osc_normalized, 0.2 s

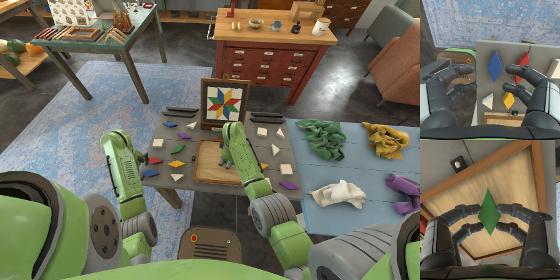R 482 -54 47, 0 -1 -100, -92 39 -1, 24, tips 19 -21 131, 18 18 131, -18 18 131, -18 -20 131. L 377 362 77, -1 0 -100, 100 4 -1, 46, tips 18 31 131, 18 -31 130, -18 -31 130, -18 31 130. Base. Camera 103 8 798, 55 5 -83, 9 -100 0

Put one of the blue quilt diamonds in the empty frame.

[-0.002, 0.013, -0.004, 0.000, 0.001, 0.006, 0.86, 0.000, 0.000, 0.000, 0.000, 0.000, 0.000, 0.000, 0.000, 0.000, 0.000, 0.000, 0.000, 0.000, 0.000, 0.000, 0.000, 0.000, 0.000, 0.27, 0.000, 0.000, 0.000, 0.000, 0.000, 0.000, 0.000, 0.000, 0.000, 0.000, 0.000, 0.000, 0.000, 0.000, 0.000]
